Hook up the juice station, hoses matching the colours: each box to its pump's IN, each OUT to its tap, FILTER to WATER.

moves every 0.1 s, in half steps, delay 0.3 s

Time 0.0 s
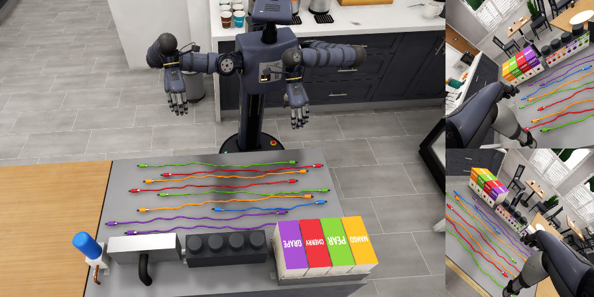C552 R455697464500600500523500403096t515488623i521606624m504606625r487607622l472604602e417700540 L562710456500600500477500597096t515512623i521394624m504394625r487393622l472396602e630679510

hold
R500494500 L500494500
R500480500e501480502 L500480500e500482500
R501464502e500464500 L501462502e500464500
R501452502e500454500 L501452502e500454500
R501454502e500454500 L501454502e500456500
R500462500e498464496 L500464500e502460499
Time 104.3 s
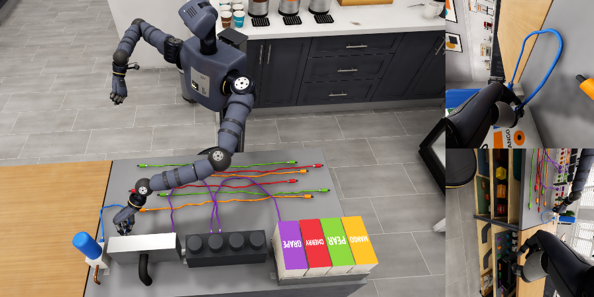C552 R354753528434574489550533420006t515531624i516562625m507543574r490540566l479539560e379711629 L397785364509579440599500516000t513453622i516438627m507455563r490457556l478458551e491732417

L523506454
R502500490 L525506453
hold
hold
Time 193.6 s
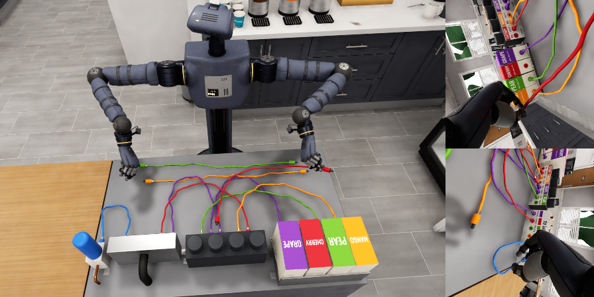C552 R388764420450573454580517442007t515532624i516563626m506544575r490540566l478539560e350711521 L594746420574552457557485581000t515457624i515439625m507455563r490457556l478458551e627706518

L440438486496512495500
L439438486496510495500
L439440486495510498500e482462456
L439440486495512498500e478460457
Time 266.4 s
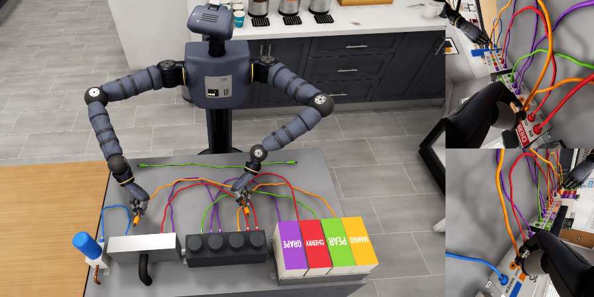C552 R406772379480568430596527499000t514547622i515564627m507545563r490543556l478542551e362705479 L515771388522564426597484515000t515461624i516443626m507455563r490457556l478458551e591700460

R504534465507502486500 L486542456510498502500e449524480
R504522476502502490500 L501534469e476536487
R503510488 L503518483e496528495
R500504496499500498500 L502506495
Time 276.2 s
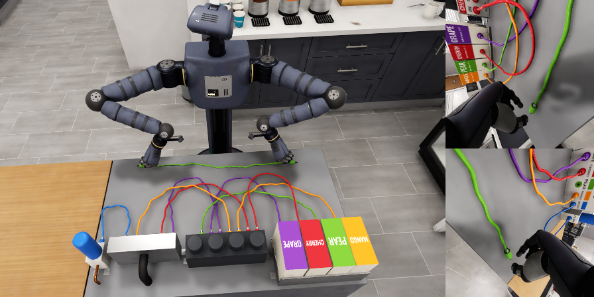C552 R400784456429564529503544410006t515532624i515562625m506544574r490540566l478539559e362708480 L573785459570569519500474597007t515469624i516438625m507457574r490459565l478460559e610706478

R500502500496500500500 L501500502496500500500
hold
hold
hold
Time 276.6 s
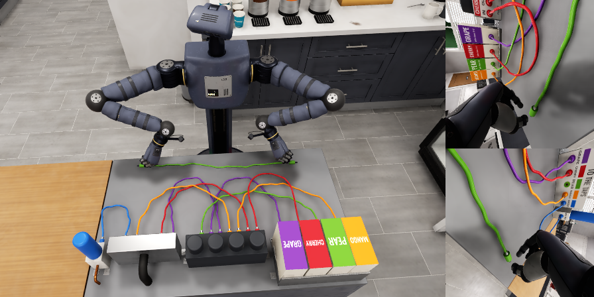C552 R400785456429567523503534406006t515532624i515562625m506544574r490540566l478539559e361710480 L573785459570570510499486599007t515469624i516438625m507457574r490459565l478460559e610709478

hold
R501504502491498500500 L501512502491498500500
R502510504480498500500 L503526501484498499500
R501516506473500499500 L503536501482498499500
R501520506469500499500e498536510 L501538502485498500500e497548503
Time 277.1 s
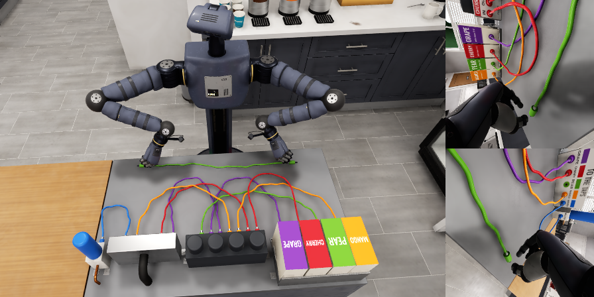C552 R400786455429567522503533406006t515532624i515562625m506544574r490540566l478539559e361710481 L572786459570570510499487599007t515469624i516438625m507457574r490459565l478460559e610710477

R500528504467498500500e498548514 L503532501489500501500e504544514
R499532507469498499500e501548511 L503520501e505528515
R498528505478500499500e502536508 L503508501
R498520501489500501500e503526505
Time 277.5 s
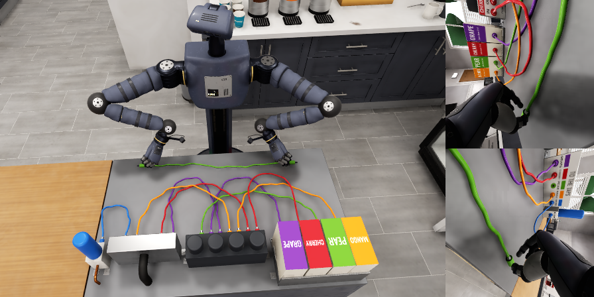C552 R400789456429570507503514401006t515532624i515562625m506544574r490540566l478539559e361715482 L573793459571571503498498600007t515469624i516438625m507457574r490459565l478460559e608717476

R499510498 L500502500
hold
L500500500
R501500502
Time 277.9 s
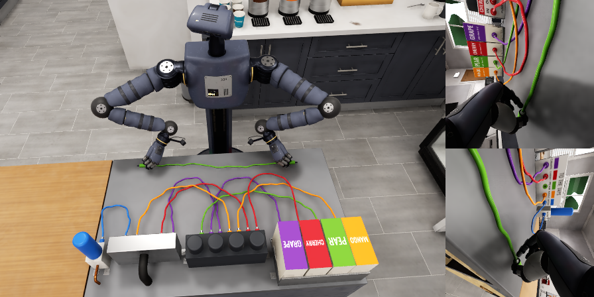C552 R400795456429571497504500400006t515532624i515562625m506544574r490540566l478539559e361723484 L573795459571571501498500600007t515469624i516438625m507457574r490459565l478460559e609721478

Rt500504500i501496500 Lt500496500i500502500
Rt500505500i501495500 Lt500495500i500503500
R500502500i501495500e497504508 Lt500495500i500503500e505508506
Rt500504500i500495500 Lt500495500i500503500
Rt501508497i501491497 Lt500495500i500504500
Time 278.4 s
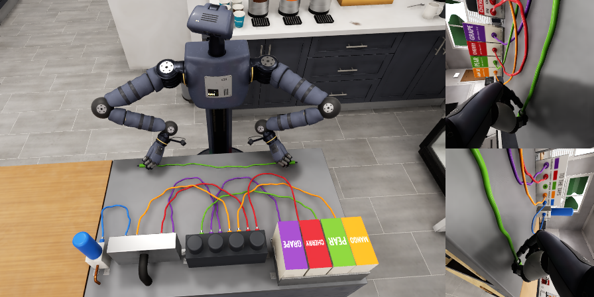C552 R400795456429571497504500400004t515533624i516560626m506544574r490540566l478539559e361723484 L573795459571571502498500600005t515467624i516438625m507457574r490459565l478460559e609721478

Rt503528487i505472485m500500497r500501498l501501498 Lt500495500i500499500
Rt507546471i511456468r500500497 Lt501490497i502509497
R500494500504500500500t508550466i512452462m500500497r500500497l501500497 L500494500504500500500t504471486i506529486m500500498r500500498l500500498e506500508
R500488500511500499500m500500497r500500497l500500498e493492510 L499490498511500499500t507455471i510544471m500500497r500500497e510498511
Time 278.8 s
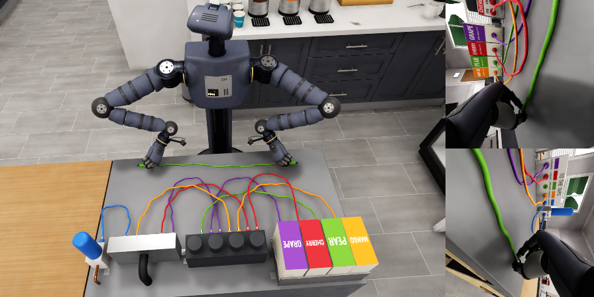C552 R400795456429571497504500400000t515536624i516556626m506544574r490540566l479539559e361724484 L573795459571571502498500600000t515463625i516441626m507457574r490459565l478460559e610722479

R501480497518500501500i512452462m500500497r500500497l500500498e492486510 L499484498518500501500t505461477i508538478m500500497l501499497e510486507
R500480496522500501500m500500497r500500497l500500498 L499480498522500501500t504469484i506531484m500500497r500500497
R500486496515500500500t509544467m500500497r500500497l501501498 L501486497t503475489i505525489m500500497r500500497l501499498
L499496498504500500500m500500497l500500498
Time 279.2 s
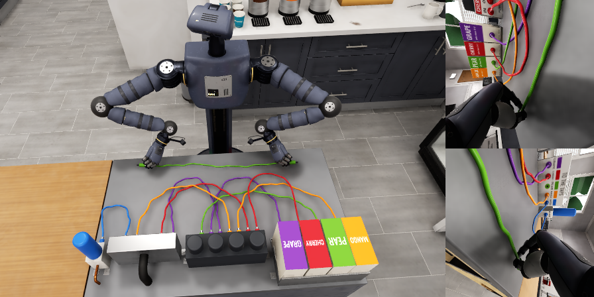C552 R400794456429571501504506400000t515542623i516559626m506544570r490540562l479540556e360723485 L573794459571571505498494600000t515460624i516442625m507456572r490459563l478460557e611722480

Rt509542468m500500497r500501497l500501498 Lt503475488m500500497r500500497l500500498
hold
Rt509541469m500500497l500500498 Lm500500497r500499497l500500498
hold
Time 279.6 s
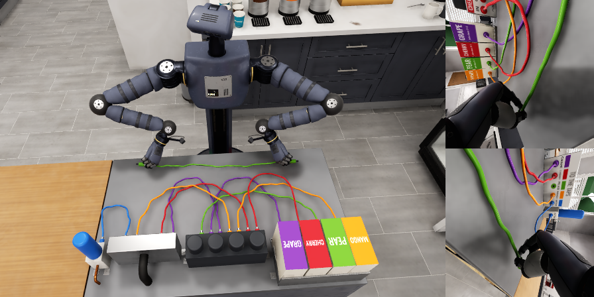C552 R400791456429570507504515401000t514545622i516562626m506544567r490540559l479541554e359721486 L573791459570570511498486599000t515460624i516442625m507456568r490459560l479459555e612719481

R498502501t509540470m500501498r500501499l500501499 Lm500500497l500499498
Lm500499498r499499499
hold
Rr499502499
hold
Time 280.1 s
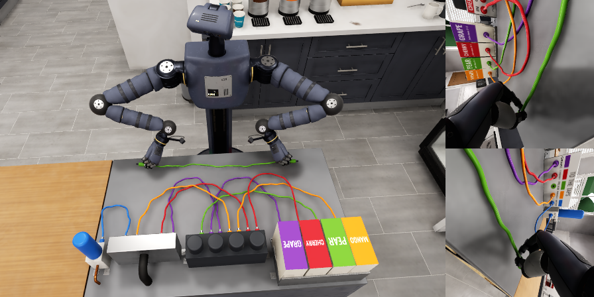C552 R400791456429570507504514401000t514546621i516563626m506545563r490541557l479541551e359721486 L573791459570570511498486599000t515461624i516442625m507456564r491459557l478459552e612719481

hold
R499488498514500502500t508538473i512447464 L501488497517500499500t502476489i504524489r500499499
R500476496529500502500t508536475i512448467 L503476497532500498500t502477490i504523490
R501472493536500501500t507535476i511450468 L502470495538500500500t502475489i504524489
R500472496537498503500t507534477i511450469 L500472496538502500500t502478491i502522491
R500474496535496504500t507534478i511451470 L498474496538502500500t501478491i502521491
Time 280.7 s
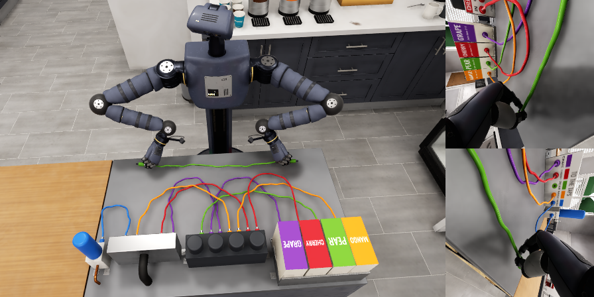C552 R399791456429569510504518402000t514546621i516563626m506545563r490543556l478542551e359720486 L573791459571569514498481598000t516461624i516442625m507455563r490458556l478458551e612718481

R500476496534496502500 L498476496536504501500t502479491e493474490
R501478497534496502500t507533479i510452471 L497478495535504499500e491474484
R501478497532496503500 L498480496536506497500
R503478497531492505500i510452472 L498480496536508497500
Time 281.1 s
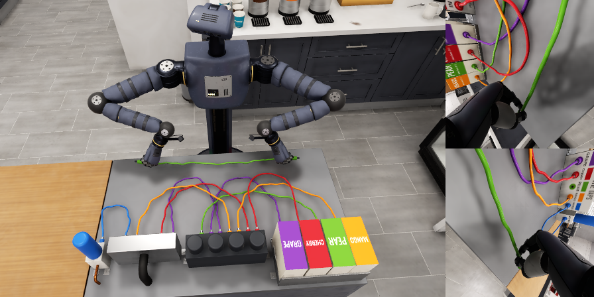C552 R399785456427563526505543410000t514546621i515563626m506545562r490543556l478542551e360716484 L573784459571563532499455589000t515461624i516442625m507455563r490457556l478458551e612712480

R503480497529488506500 L497480497536512497500
R502482495526484508500 L494482496530518493500
R504484494519478509500 L491486495524524491500
R503488492514472511500 L490488493520528491500
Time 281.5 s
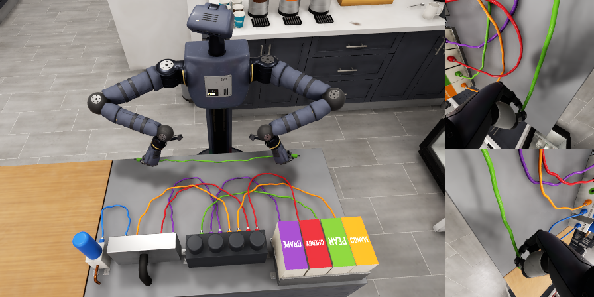C552 R400780455424553538507564423000t514545621i516563626m506545562r490543556l478542551e362713480 L573780458574551544502433574000t515461624i516442625m507455563r490457556l478458551e609708477

R504490489510468511500e516488477 L488488492516532491500
R506490484507466510500e513488481 L486490489511534490500e466478469
R506488480504466509500 L485490487508534490500e463462467
R504490476502464508500t505527485i508458478l500500499 L484490483505534491500t503477490i504522490e465468472
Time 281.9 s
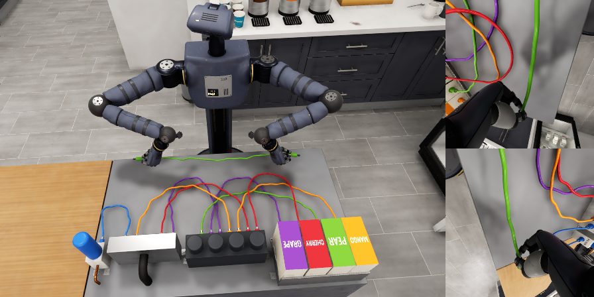C552 R400776454415542532513575436000t514545622i516562626m506545562r490543556l478542551e365712475 L571776457583539540509420559000t515461624i516442625m507455563r490457556l478458551e605706472

R504494472501464506500t504520490i506465484m500500499r500501499l500501499 L480494481504534494500t502479492i503520492
R506492466500462504500t503513495i505472490 L478494477503534497500
R506492460498462501500 L478492472503534497500
R505492454497464499500i505474490l500499500 L472492464502534499500
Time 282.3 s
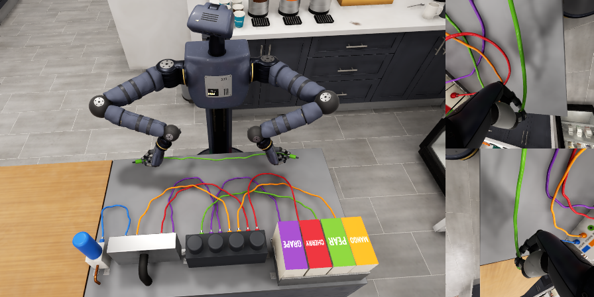C552 R401773449407535511523579443000t514545622i516562626m506545562r490543556l478542551e367710472 L569773453593530520517415550000t515461624i516442625m507455563r490457556l478458551e598701465

R507492448497464497500 L467492458500534500500
R506494442497462497500 L462494451498532501500
R505496440496462495500t503520491i505473488m500500501r500499501 L460494448497532503500
R506496438495464494500t504522490i506471487l501500501 L454496444495534504500e482500489
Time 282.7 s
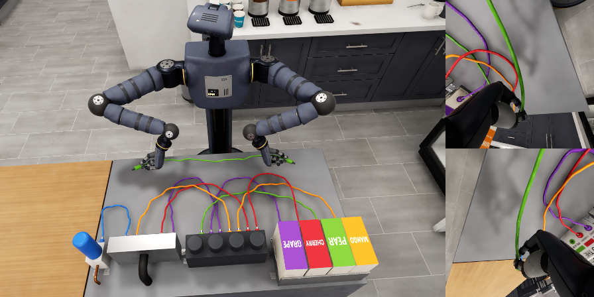C552 R402772439407534485537579451000t514541623i515559626m506545561r490544555l478543550e366709473 L564772446596528496526414543000t515461625i516442625m507455563r490457556l478458551e593699462

R508496437494464492500t504526488i506467484 L450498439494534507500t503477490i504523490
R507498435493464490500t505530485i508463481 L445500437493534508500
R507500435492464488500t506533482i509460477e486492526 L442498436493534510500t503472487i505527487
R507500439494464487500t506537478i509457473 L438500438493534510500t503468484i504530484
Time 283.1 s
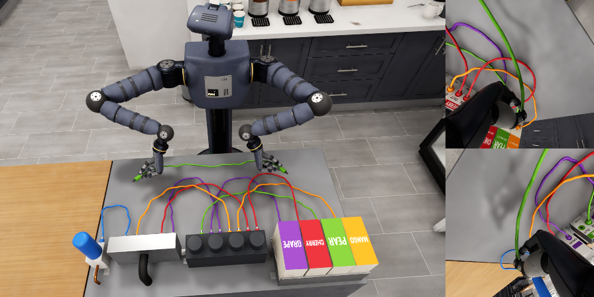C552 R404771425416535459551576460000t514541623i516559626m506545562r490543556l478542550e363707477 L555771434592529473537415537000t515461625i516442625m507455563r490457556l478458551e589698459

R507500444496464486500t507539476i510455471 L438500438494534511500t504465481i505534481
R508502446496466486500 L436502442493536514500t505461478i508537478
R507502448495466485500 L433500445494536516500t506458474i509540474
R507500453497466484500 L430500449496534515500e490502493
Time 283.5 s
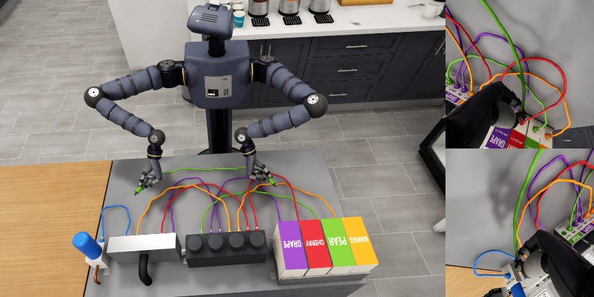C552 R407771411432539438566570472000t514541623i516558626m506545562r490543556l478542551e360706482 L542771420580532450551419530000t515461624i516442625m507455563r490457556l478458551e584698457

R506500455499466483500 L429500451497534517500e486502493
R508500459501468484500 L428500454495534518500e489504494
R507500462504470485500 L428500458498532519500
R507496464506472484500 L430498462498532519500
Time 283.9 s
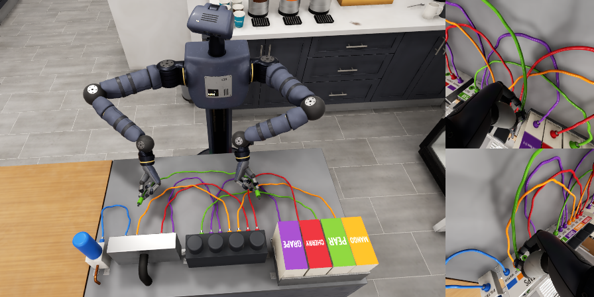C552 R409771399454543422578562489000t515541623i516559627m506545562r490543556l478542551e358706486 L527771407562537431565426518000t515460624i516442625m507455563r490457556l478458551e581699455

R507498468509474485500e509494482 L431500466500530520500
R508496470513476485500e508510483 L426500468501530522500
R509498472515478484500e511518477 L419498467502528523500
R512498474516484482500e511518477 L411500469503520525500
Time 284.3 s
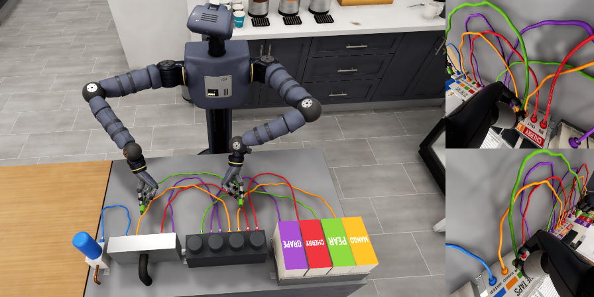C552 R411771390478549416585553508000t515541623i516559627m506545562r490543556l478542551e359703485 L510771397539541418576435503000t515460624i516442625m507455563r490457556l478458551e579700453

R513498476516494482500 L405502471505508526500
R515500480516506482500 L409500474510494526500
R514502483514516483500 L417500479514484525500
R511504486513518485500 L432502481517480523500t506460476i509539476m500500499
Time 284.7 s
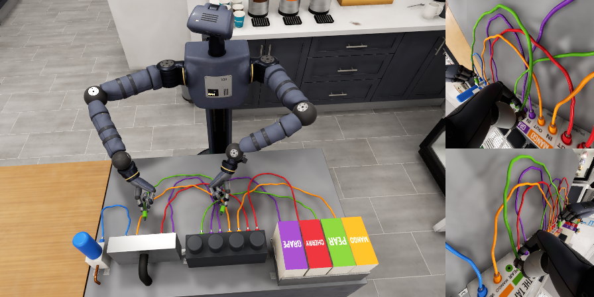C552 R414771384496559419588541525000t515541623i516559627m506545562r490543556l478542551e361706481 L492771389515547413585449487000t515460624i516442625m507455563r490457556l478458551e573704451

R508504490511518486500 L443502482521478521500
R508508490509516487500 L452504482523478520500
R507510486510516484500 L458508484522480523500t505467482i507533482r500499499l500499499
R505516482512514483500 L466516478521484526500t503474488i505526488m500499498
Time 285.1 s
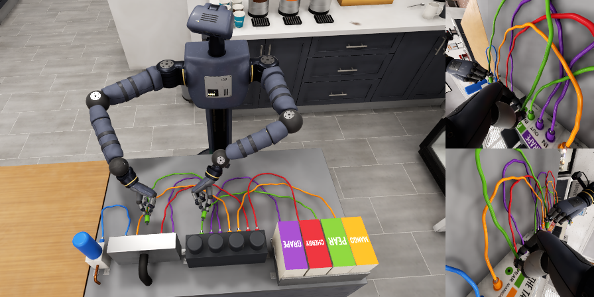C552 R416772380497568426594527521000t515541623i516559627m506545562r490543556l478542551e364708476 L474772384514558419594466492000t515460624i516442625m507455563r490457556l478458551e560710447

R504522476514512483500 L472522473518486529500t502480492i504520492m500499499e473528499
R504530472512510483500 L483528468513490527500
R505532467509508482500 L491532467509494524500m500500501l500501500
R501528469505504487500 L498530468505498520500
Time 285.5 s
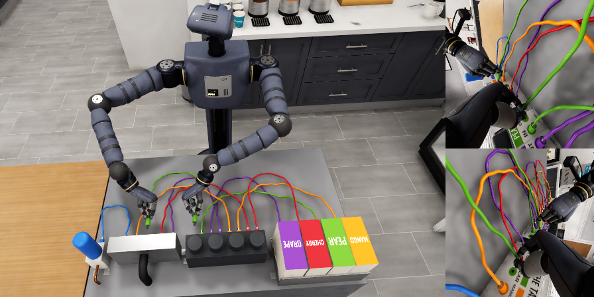C552 R418775378497574433598514511000t515541623i516559627m506545562r490543556l478542551e366710473 L465775381514572432599483502000t515460624i516442625m507455562r490457555l478457550e551715446

R502524475502500490500 L502524475500498515500
R500514487500500496500 L502514486
R500504496 L500504496499500503500
hold
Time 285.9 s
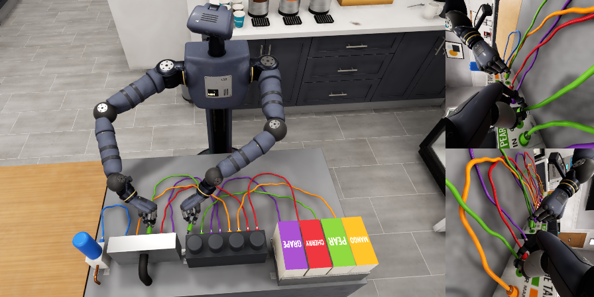C552 R418781371502579438600502507000t515541623i516559627m506545562r490543556l478542551e371717468 L462781374503579439600501506000t515460624i525444626m507454562r490456555l478458550e548722447

hold
hold
hold
R498490505e495484503
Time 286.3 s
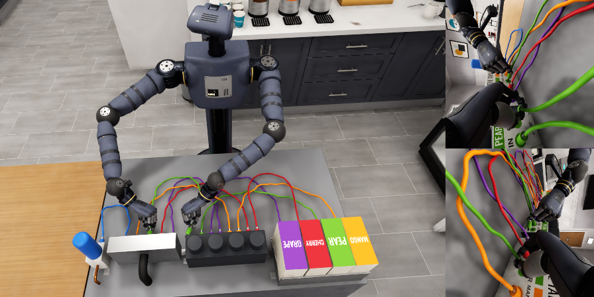C552 R418783369504579439600500507000t515541623i516559627m506545562r490543556l478542551e373719466 L462783372501579438600504507000t511458623i525444626m507454562r490456555l478458550e547724447

R492482510e489480510
R481474516498502505500
R469474519497504508500
R452474516495504513500
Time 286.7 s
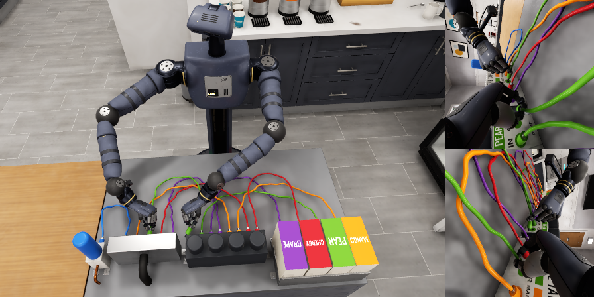C552 R418783370504579439600500507000t515541623i516559627m506545562r490543556l478542551e372718466 L462783372501579438600504507000t511457623i525445625m507454562r490456555l478458550e547724447

R441478512494504516500
R435482508495506518500
R433490507495506518500
R432494505493504519500e485484520
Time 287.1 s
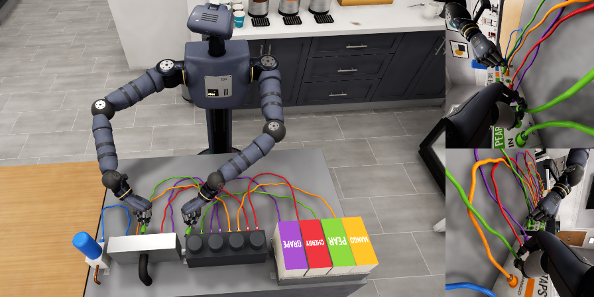C552 R411777373498577437600506504000t515541623i516559627m506545562r490543556l478542551e368713471 L462783372501579438600504507000t510456623i525445625m507454562r490456555l478458550e547724447

R433496502493504519500
R440498499495504518500
R451500498498504514500
R464500499498504510500
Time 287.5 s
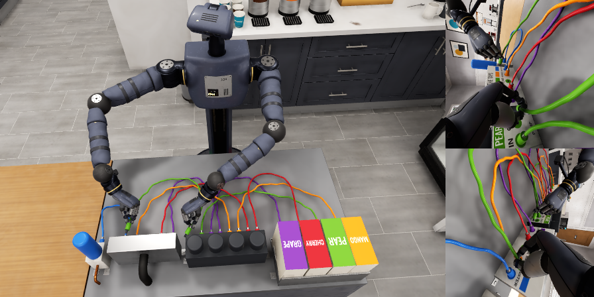C552 R397775374486573433598519500000t515541623i516559627m506545562r490543556l478542551e364710477 L462783372501579438600504507000t510456623i525445625m507454562r490456555l478458550e547724447

R476500500499502507500
R487500501
R496500502499500503500
hold
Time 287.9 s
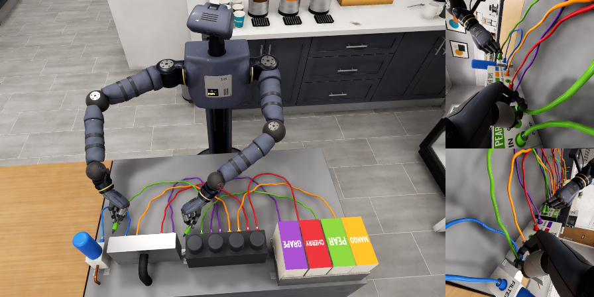C552 R386774374477569432596529497000t515541623i516559627m506545562r490543556l478542551e362709479 L462783372501579438600504507000t509454622i525446625m507454562r490456555l478458550e547724447

hold
R502498499
hold
L503498501499496498500
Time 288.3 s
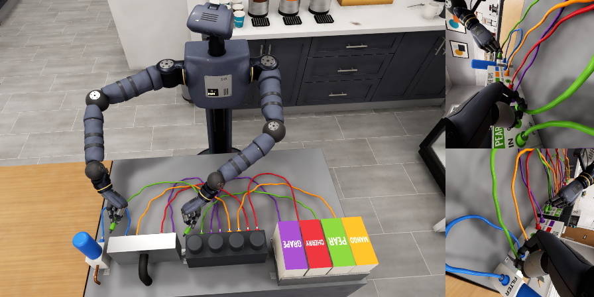C552 R384775374475568431595531496000t515541623i516559627m506545562r490543556l478542551e362709479 L462783372501579438600504507000t509454622i525446625m507454562r490456555l478458550e547724447

L503496501500488496500
L503496501498480492500
L501494502499474489500
L502494499499470487500
L504494498499470487500
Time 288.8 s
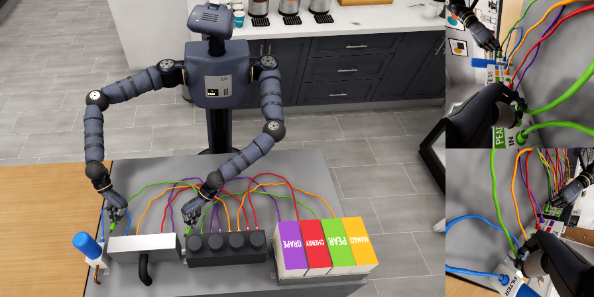C552 R384774374475568432595531496000t515541623i516559627m506545562r490543556l478542551e362709479 L463783372505579438599503511000t509454622i525446625m507454562r490456555l478458550e547723447

L504494498499470487500t508483493i495518491m500501501r500500501e466510503
L505494497501468488500t508485494i495516492e463518506
L504498500502472490500t509484493i496519491
L504498498500480491500e468512506
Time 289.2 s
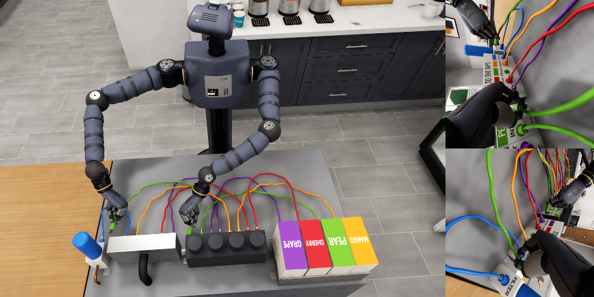C552 R384774374475568432595531496000t515541623i516559627m506545562r490543556l478542551e362709479 L464782372524577441595495531000t509454622i525446625m507454562r490456555l478458550e542723447

L503500501501488493500t511483493i500521490
Lt511482492i500522489
Lt512481492i501523489
Lt513480492i503524488
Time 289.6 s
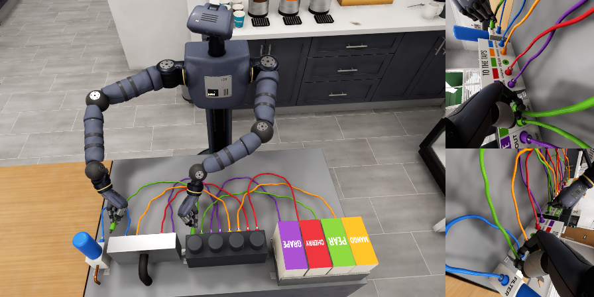C552 R384774374475568432595531496000t515541623i516559627m506545562r490543556l478542551e362709479 L465781372540575447587488548000t506454621i520445625m507455563r490456556l478458550e534726448

hold
L500502500t514479491
L498508501
L498510501i503524488
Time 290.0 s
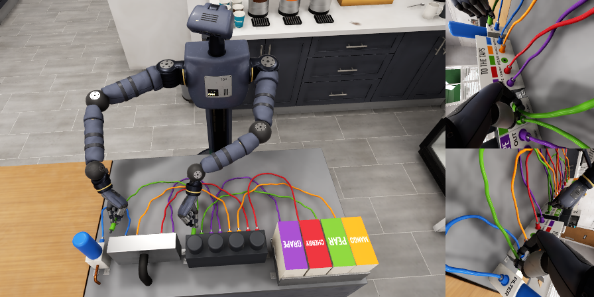C552 R384774374475568432595531496000t515541623i516559627m506545562r490543556l478542551e362709479 L466781372543575449585486550000t504454621i518446625m507455563r490456556l478458550e533726449

Lt514478490i503525487
L499502498t514477490i503526486
L500502496t514476489
L498502492t514476489i504526486
